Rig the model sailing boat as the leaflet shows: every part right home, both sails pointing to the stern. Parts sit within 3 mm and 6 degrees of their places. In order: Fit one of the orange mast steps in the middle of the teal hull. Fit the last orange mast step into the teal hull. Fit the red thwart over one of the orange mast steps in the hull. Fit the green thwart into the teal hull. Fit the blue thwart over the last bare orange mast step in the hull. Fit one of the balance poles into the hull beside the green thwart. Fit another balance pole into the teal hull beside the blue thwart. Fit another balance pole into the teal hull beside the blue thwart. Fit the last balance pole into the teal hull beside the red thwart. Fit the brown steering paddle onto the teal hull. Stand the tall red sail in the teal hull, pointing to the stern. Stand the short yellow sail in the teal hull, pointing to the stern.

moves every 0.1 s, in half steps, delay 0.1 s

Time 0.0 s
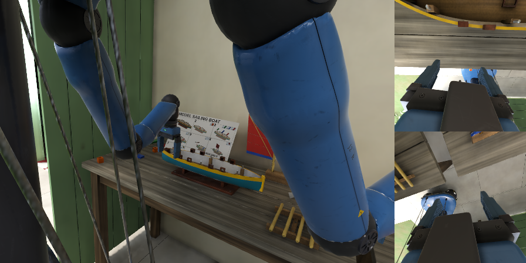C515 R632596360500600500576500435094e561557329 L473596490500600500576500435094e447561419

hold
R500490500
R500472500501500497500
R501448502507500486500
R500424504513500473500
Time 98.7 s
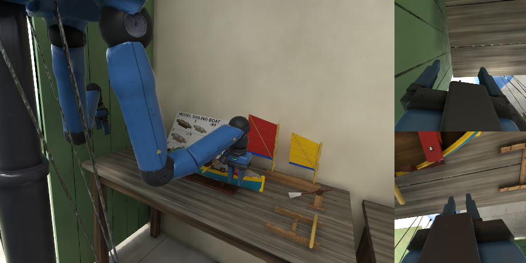C515 R546604446509598515585500448028e477570395 L376593552511597520570507429094e383572470

R582520431
R582520431
R582520431
R582518431
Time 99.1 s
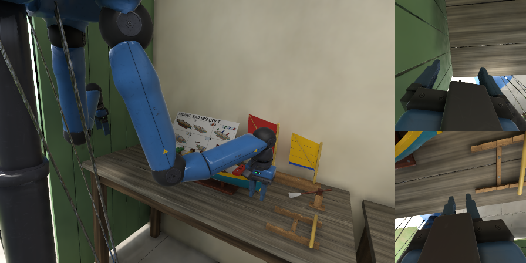C515 R564608430509598515585501448028e486568394 L376593552511597520570507429094e383572470

R582518431
R582520431
R582520431
R580522432
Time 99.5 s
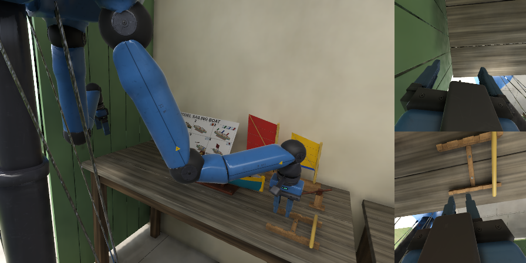C515 R582613415509598515585501448028e498563391 L376593552511597520570507429094e383572470

R574528439
R563534448
R539536469
R518530486
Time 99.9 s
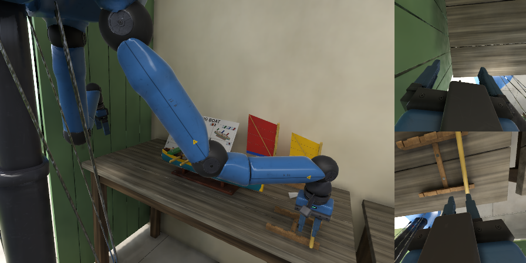C515 R597619401509598515585501448028e513555387 L376593552511597520570507429094e383572470

R505516496
R500504500
hold
hold
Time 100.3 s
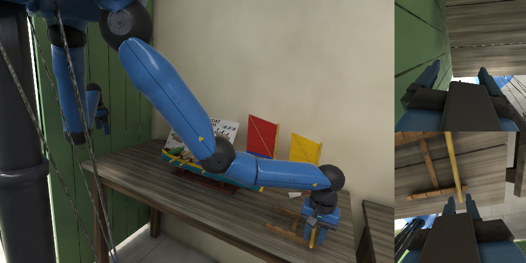C515 R600623399509598515585500448028e515553386 L376593552511597520570507429094e383572470

R500514500
R500526500
R500528500
R500526500
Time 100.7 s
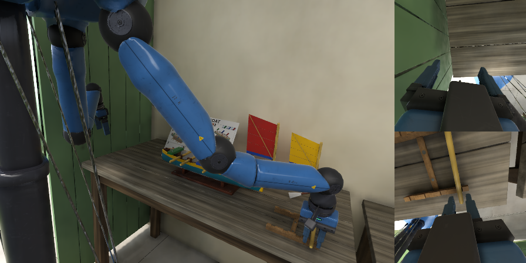C515 R599626399509598515585500448028e516552386 L376593552511597520570507429094e383572470

R500516500
hold
hold
R498498501500500500472
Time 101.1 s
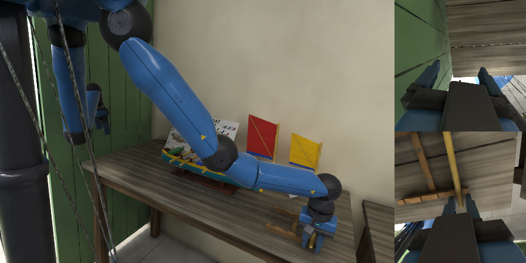C515 R600630399509598515585500448028e517551386 L376593552511597520570507429094e383572470

hold
R500500500
hold
hold
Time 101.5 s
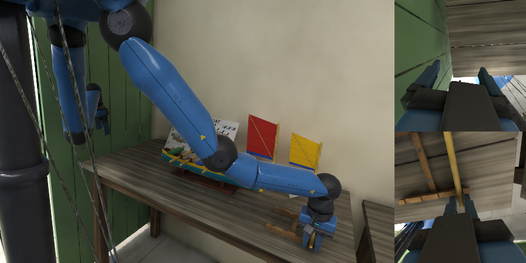C515 R599630399509598515585500448015e517552386 L376593552511597520570507429094e383572470

hold
hold
hold
R498482501
R496462502
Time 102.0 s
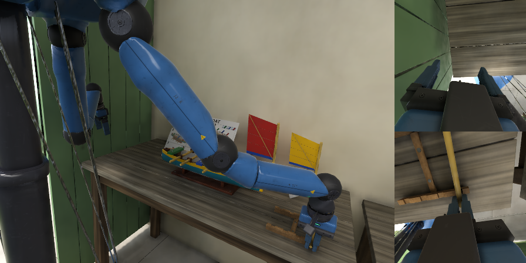C515 R599630399509598515585500448011e517552386 L376593552511597520570507429094e383572470

R483444505
R463434511
R439432519
R418436526
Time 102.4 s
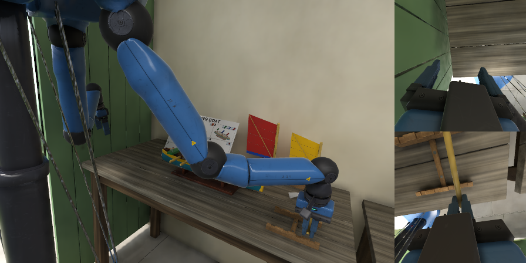C515 R594617401510598515585499447011e510557387 L376593552511597521570507429094e383572470

R406444528
R401452528
R402454530
R402454530
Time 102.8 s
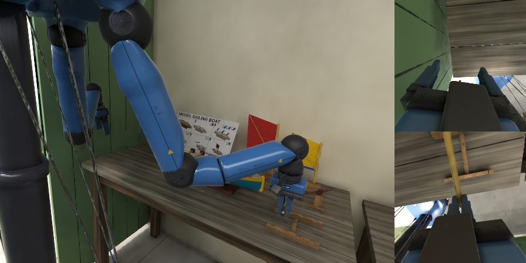C515 R574605407510598514585499447011e493566388 L376593552511597520570507429094e383572470

R400458531
R397464534
R396474537502500499500
R394486538503500497500
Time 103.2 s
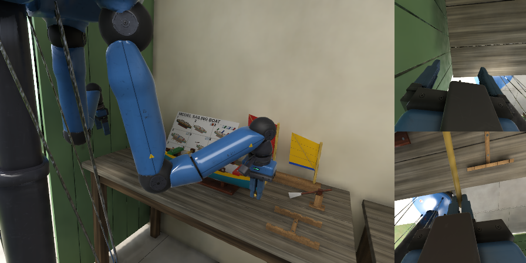C515 R552596415510598515585499447011e477570388 L376593552511597521570507429094e383572470

R395502539502498499500
R396518541500498504500
R398532540
R403540543
